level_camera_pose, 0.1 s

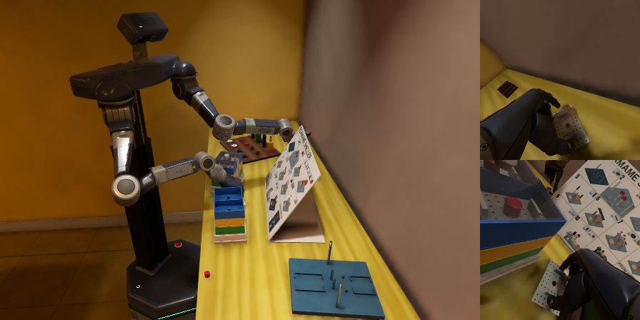R -42 762 1111, 0 100 0, 96 0 28, 33, tips 15 12 124, 15 77 125, 6 44 68, -10 40 60, -21 40 54. L 315 752 1452, 20 97 -13, -55 0 -84, 46, tips 15 -5 124, 15 -89 126, 6 -43 74, -10 -40 66, -22 -40 59. Base. Camera 795, -1 46 89, 100 2 0
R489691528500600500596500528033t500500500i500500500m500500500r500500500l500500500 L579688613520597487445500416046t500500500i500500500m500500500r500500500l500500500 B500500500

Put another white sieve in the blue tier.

R490680528500600500596500528018t501513499i501487498m500500497r500501497l500500499 L579688613520597487445500416047t500500501r500500499
